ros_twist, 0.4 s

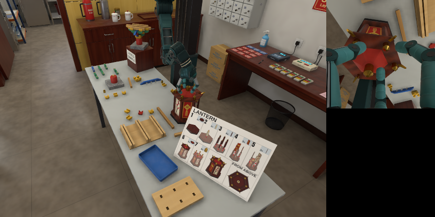R 191 492 267, -1 -1 -100, 61 -79 0, 58, tips 0 -37 152, 32 19 152, -32 19 152. Base. Camera 779 1276 896, -38 -68 -62, -88 47 2

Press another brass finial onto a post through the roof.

twist: {linear: {x: 0.173, y: -0.216, z: -0.031}, angular: {x: -0.04, y: 0.03, z: -0.46}}
gripper: {position: 0.059}
thumb: {thumb_x: 0.000, thumb_y: 0.000, thumb_z: 0.000}
index: {index_x: 0.000, index_y: 0.000, index_z: 0.000}
middle: {middle_x: 0.000, middle_y: 0.000, middle_z: 0.000}
cmd_vel: {linear: {x: 0.000, y: 0.000}, angular: {z: 0.000}}
